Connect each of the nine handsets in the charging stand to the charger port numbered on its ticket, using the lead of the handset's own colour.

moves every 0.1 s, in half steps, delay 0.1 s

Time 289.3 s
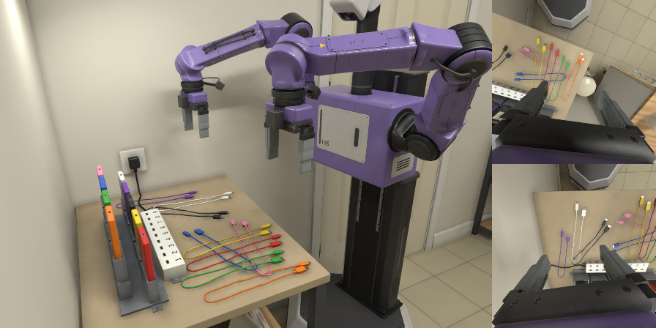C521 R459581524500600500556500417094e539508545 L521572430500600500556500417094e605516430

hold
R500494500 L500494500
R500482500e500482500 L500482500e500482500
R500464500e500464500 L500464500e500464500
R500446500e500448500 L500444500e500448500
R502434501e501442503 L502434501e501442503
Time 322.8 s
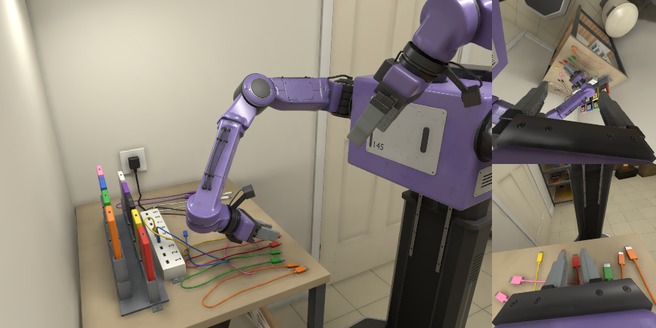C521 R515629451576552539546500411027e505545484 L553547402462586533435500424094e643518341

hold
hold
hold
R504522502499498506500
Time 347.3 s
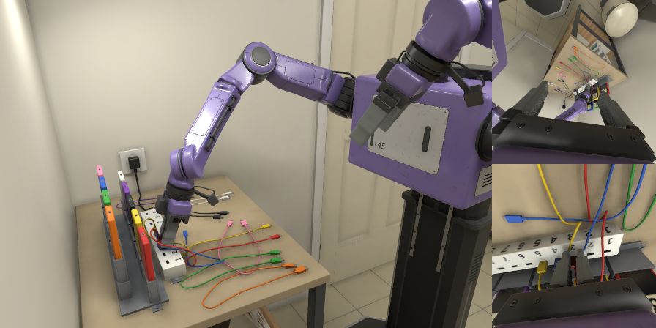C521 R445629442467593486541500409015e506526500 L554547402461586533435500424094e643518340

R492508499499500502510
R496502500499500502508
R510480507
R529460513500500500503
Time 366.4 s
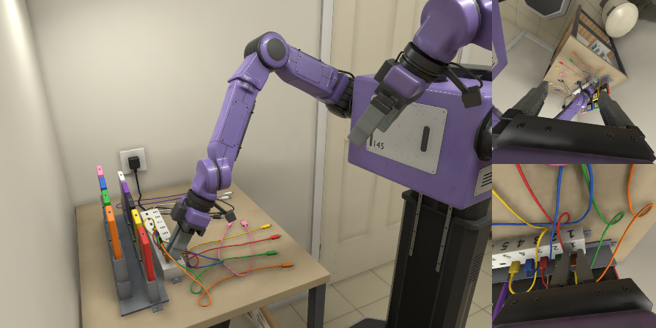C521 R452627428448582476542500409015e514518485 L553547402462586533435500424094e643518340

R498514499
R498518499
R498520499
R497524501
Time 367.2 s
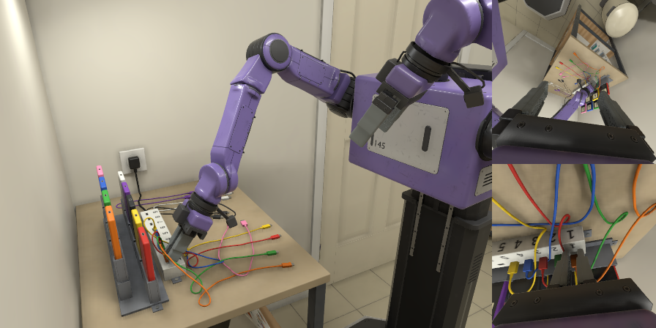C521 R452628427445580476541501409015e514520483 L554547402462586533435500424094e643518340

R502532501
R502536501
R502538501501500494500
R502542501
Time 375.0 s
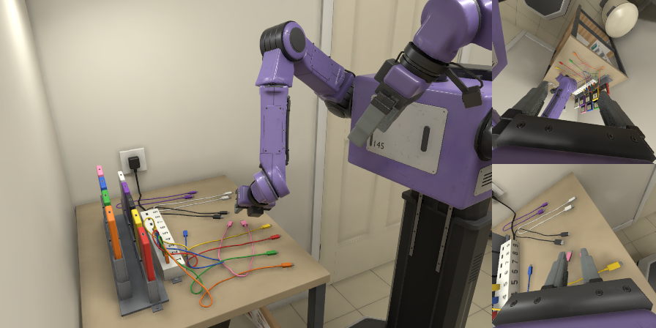C521 R495626478469563571595516527027e520518474 L553547402462586533435500424094e643518340

R503518508522492479500
hold
hold
hold
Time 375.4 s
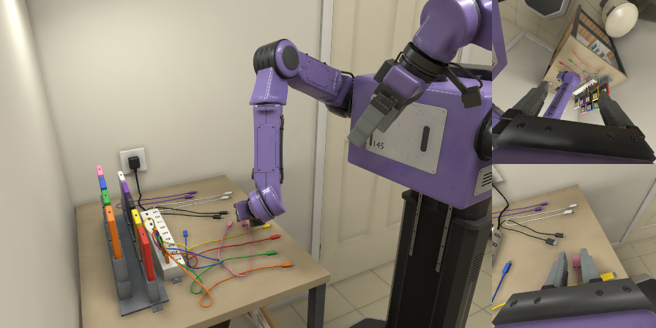C521 R496629479473557578594499533027e519522472 L553547402462586533435500424094e643518340

hold
hold
R499522502501504503500
R500540504502508505500
R499544506503508503500
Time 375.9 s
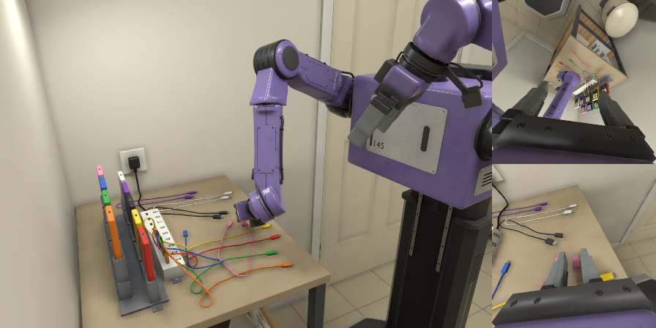C521 R496631479474557578595500532027e518525471 L553547402462586533435500424094e643518340

R498534504
hold
R499508502499500502473
hold
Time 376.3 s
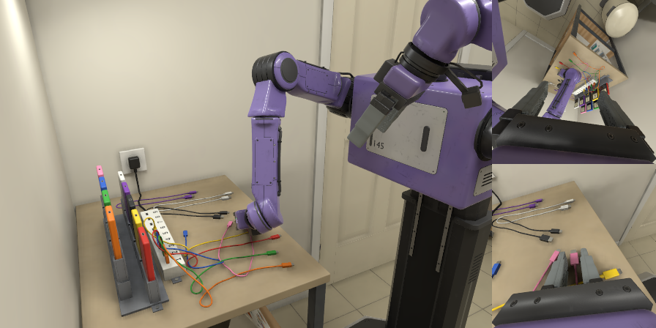C521 R495636480475555580596501529027e518529469 L553547402462586533435500424094e643518340

hold
hold
R497500501500500500500
R499484497
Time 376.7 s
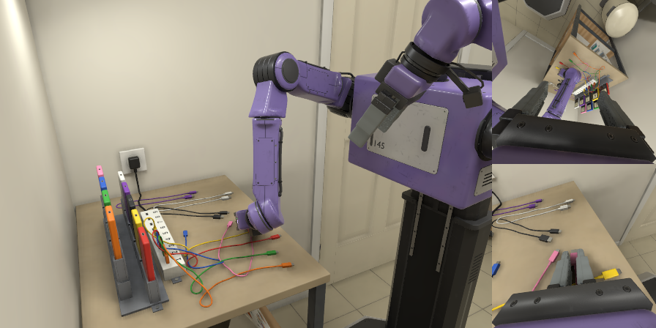C521 R496636480475555580596501529015e518529469 L553547402462586533435500424094e643518340

R500464496497500503500
R501444494485506515500e516438524
R497436492471510527500e522418535
R487438490460514537500e526412546
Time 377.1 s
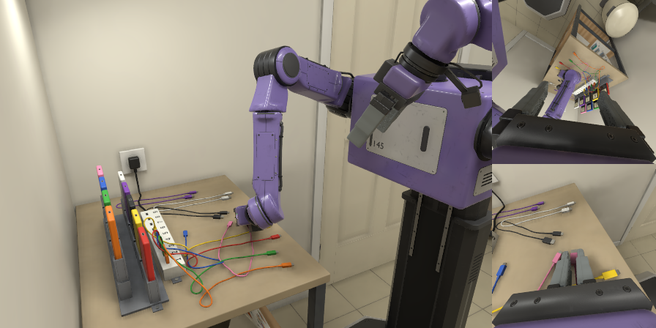C521 R495630479474558577596507528015e520521472 L553547402462586533435500424094e643518340

R474444489455518540500
R453454489451520538500
R436464488449522537500
R422472484450522535500
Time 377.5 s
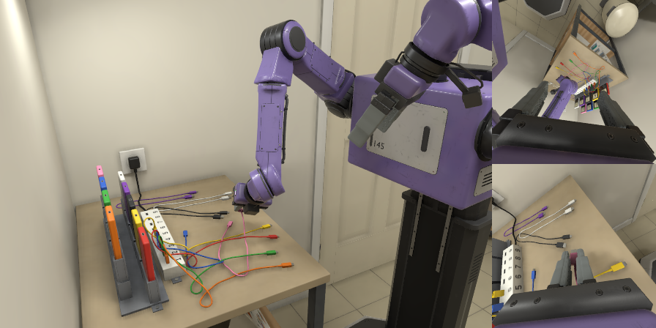C521 R491622478467569564594533513015e524508480 L553547402462586533435500424094e643518340

R416476484449522533500e498470556
R412478482448524530500e492476560
R412478482446526529500e489480561
R412482482445526527500e488486558
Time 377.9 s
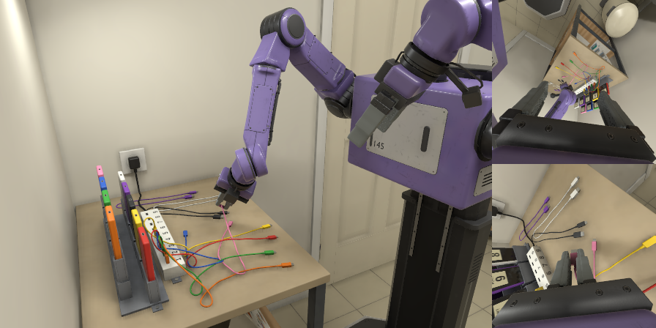C521 R477618475461579547586549489015e523504489 L553547402462586533435500424094e643518340

R412482482444528524500e489492556
R410486481445528522500e485500557
R409488483444528520500
R409490483443530517500
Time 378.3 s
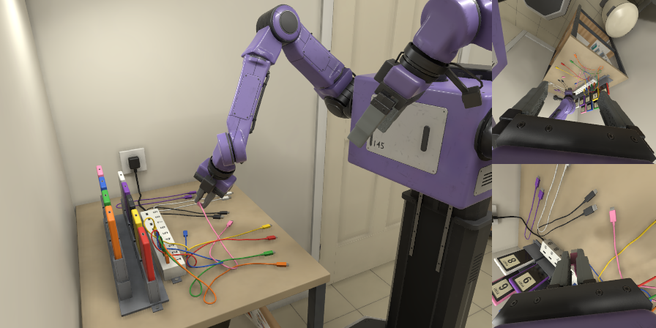C521 R463615472456585528575552460015e520504498 L553547402462586533435500424094e643518340

R409492483443530513500
R412494482441530510500
R415496481442530508500
R424504481441530505500e469536552
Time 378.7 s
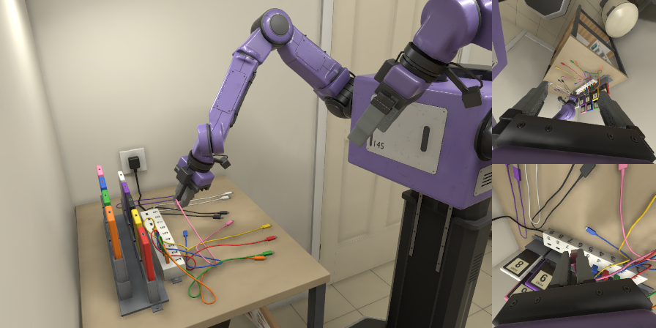C521 R448614469453588508563540433015e516507507 L553547402462586533435500424094e643518340

R432514480442530504500e469540548
R448526480442530499500
R460536481442530497500
R474542485456522496500
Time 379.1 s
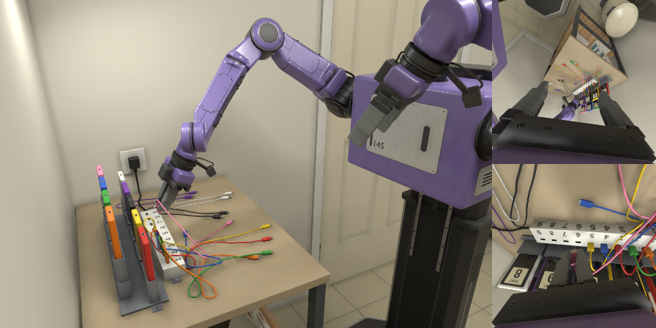C521 R438617465452587488549515414015e511514513 L553547402462586533435500424094e643518340

R483544489473514497500
R492532492
R497520497
hold
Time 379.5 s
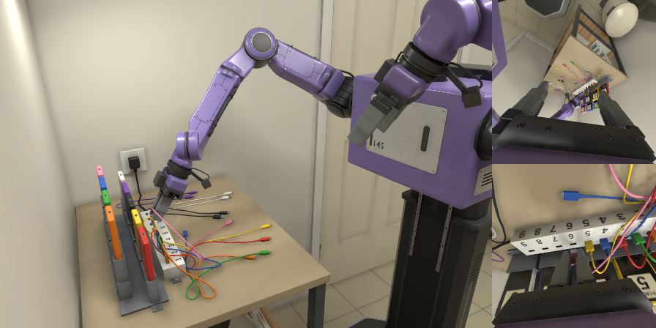C521 R435623463452585478542500409015e509518513 L553547402462586533435500424094e643518340

R500502500498500499500
hold
hold
hold
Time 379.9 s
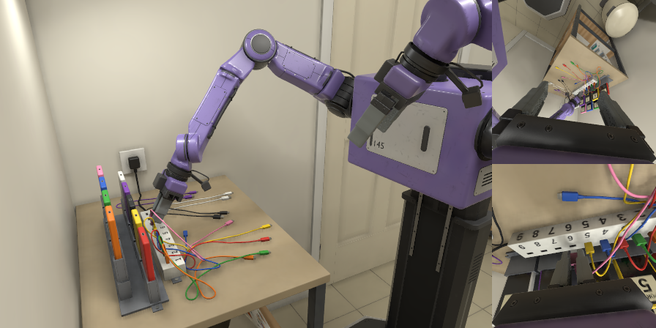C521 R435623463452585478542500409015e508518513 L553547402462586533435500424094e643518340

hold
R502502501
R501506503
R501510503502500501500
R501510503
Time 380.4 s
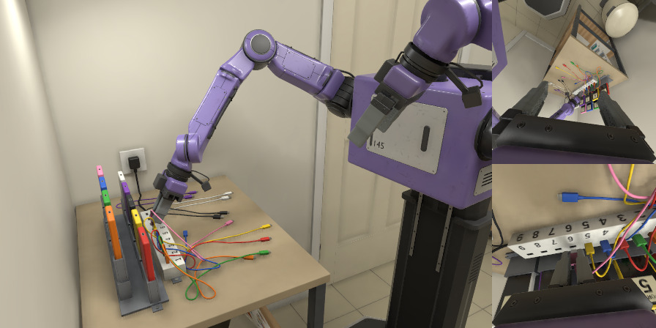C521 R435624464452585478542500409015e508518512 L553547402462586533435500424094e643518340

R502510501
R502512501
R500514500
R500516500
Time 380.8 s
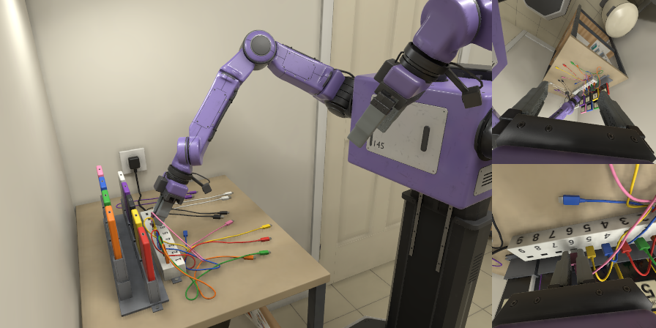C521 R435626464452585478542500409015e508519510 L553547402462586533435500424094e643518340

R500516500
R500518500
R500520500
R500522500
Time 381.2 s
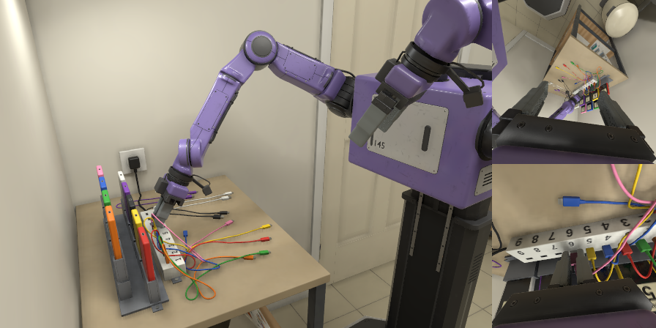C521 R435627464451584478542500409015e508519508 L553547402462586533435500424094e643517340

R500524500
R500526500
R500526500
R502524501
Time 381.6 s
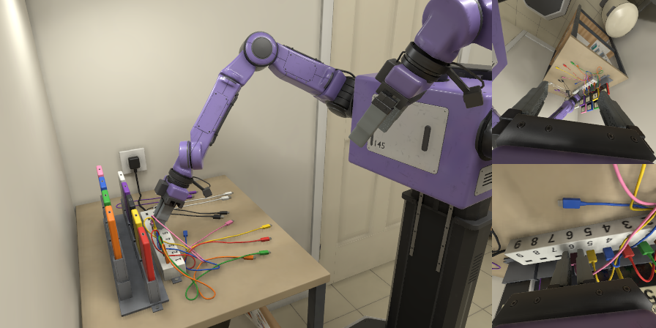C521 R435628464451584478542500409015e508519506 L553547402462586533435500424094e643518340

R501528503
R499532502e488522512
R499534502e487524514
R497506501502500496500e497504516
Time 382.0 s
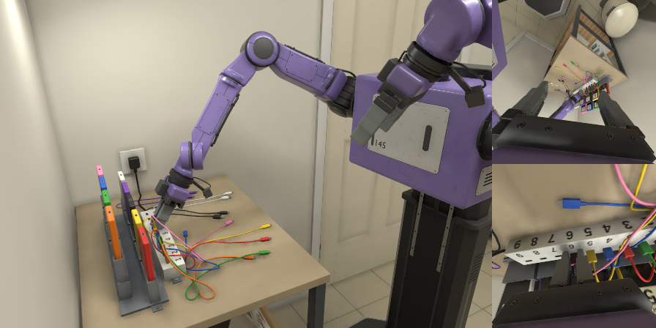C521 R435628464450584478542501409015e508519505 L554547402461586533435500424094e643517340

hold
hold
hold
hold
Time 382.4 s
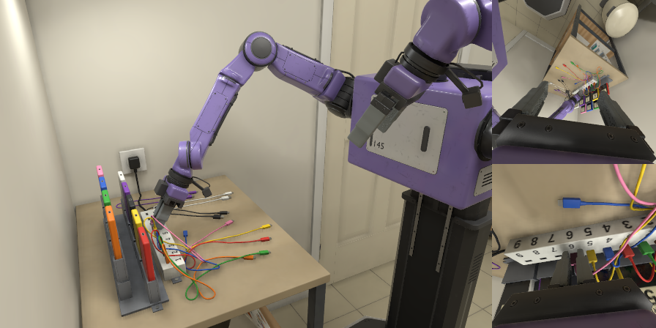C521 R435628464451584478542500409015e508519507 L553547402462586533435500424094e643518340

hold
R502508501502500496500
R502510501
hold
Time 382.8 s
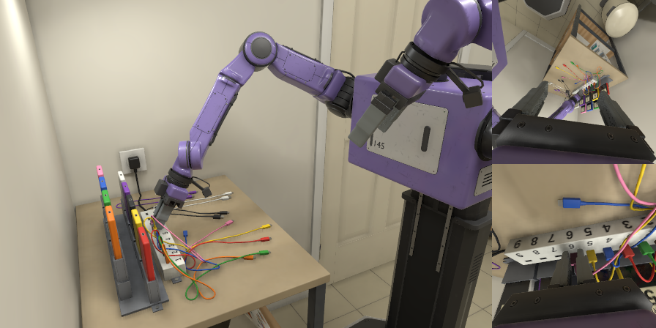C521 R435628464452585478542501409015e508519507 L553547402462586533435500424094e643518340

hold
hold
hold
R502508501501500498510
R504500502501500498508
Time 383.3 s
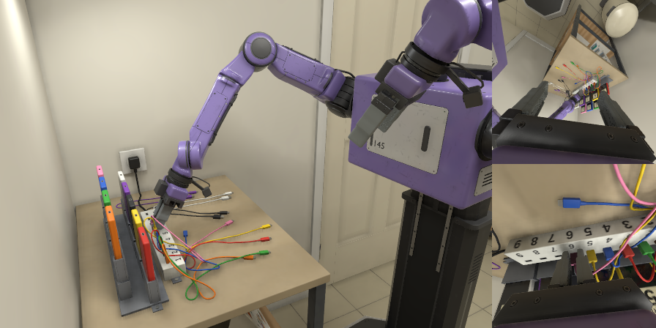C521 R435628464452585478542501409023e508519507 L553547402462586533435500424094e643518340

R516480509
R532456518499500497504
R547444537501500492500
R557444555505502483500
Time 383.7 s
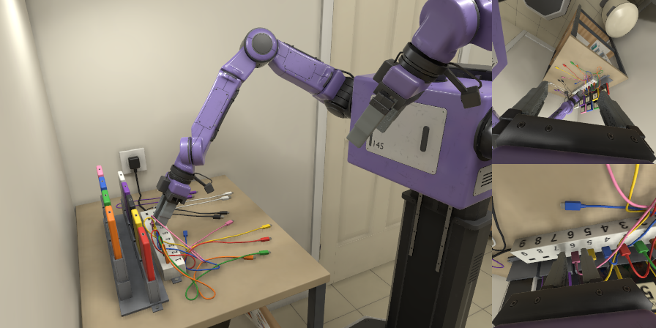C521 R439623466453586479542500409027e511514512 L553547402462586533435500424094e643518340

R567454578512504462500
R574464597517504444500
R583474611520502428500e519536625
R587480617522502422500e515534589
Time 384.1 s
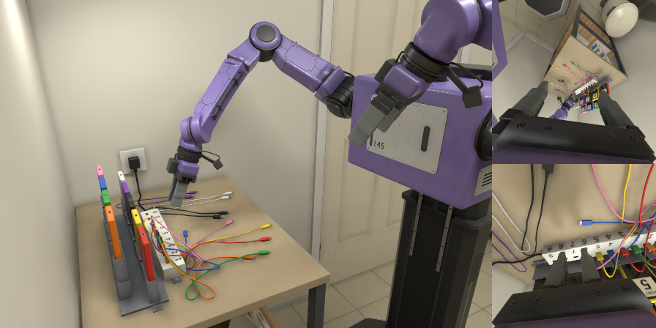C521 R449617481475596487538498408027e514515533 L553547402462586533435500424094e643518340

R587490622523502421500
R587504622525504421500
R585522623526504422500
R581536621528504423500
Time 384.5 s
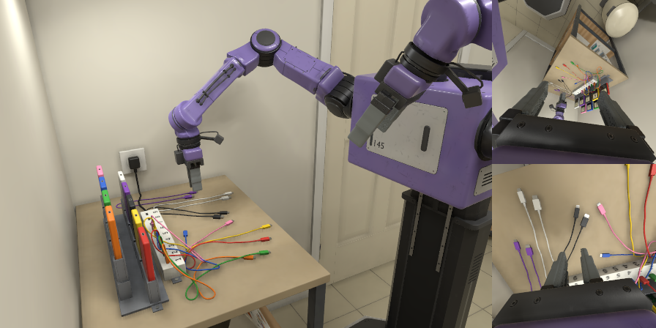C521 R463617501517599501535495406027e515520540 L553547402462586533435500424094e643518340

R575544614528504423500e459552468
R567548602529504426500e450568453
R558554579531504426500e441588429
R546554554532504431500
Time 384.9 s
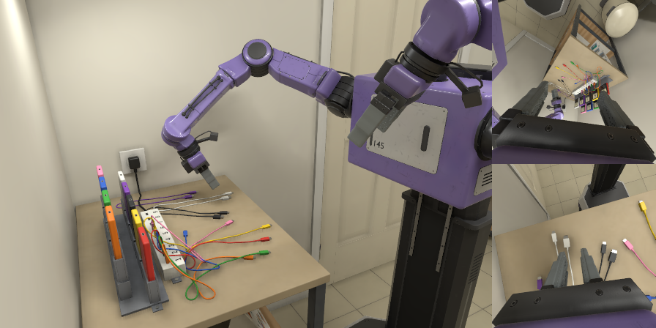C521 R474624518555582515530497405027e507529533 L553547402462586533435500424094e643518340

R531542529523502451500
R517524511512500472500
R507508503505500489500
R504502502
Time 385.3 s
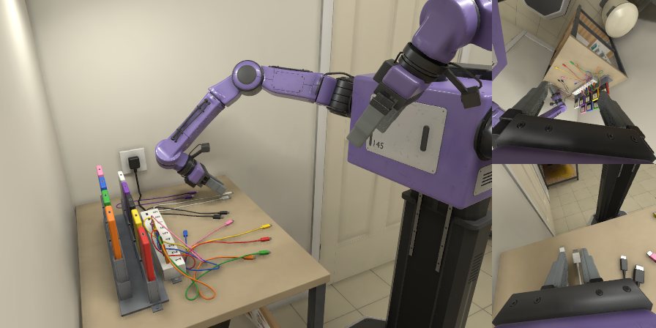C521 R478630522572566522529500404027e502540524 L553547402462586533435500424094e643517340

hold
hold
hold
hold
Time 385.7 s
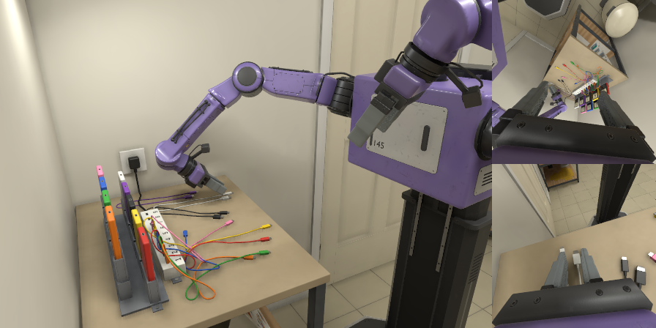C521 R478630522572566522529500404027e502540524 L553547402462586533435500424094e643517340

R503520499499498502500
R506538496
R508544497
R505534498499498502500
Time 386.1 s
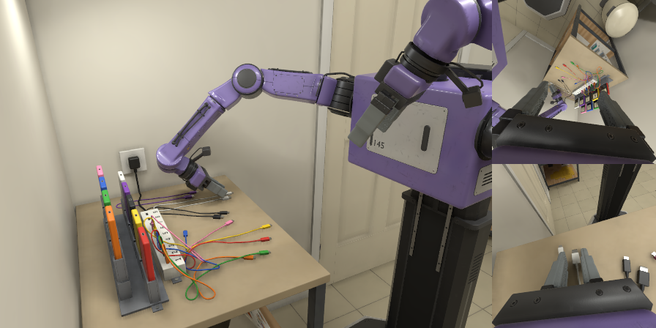C521 R479634521572566522530500405027e501543523 L553547402462586533435500424094e643517340

R503520499
R503508499500498500473
R502502501500500500500
hold
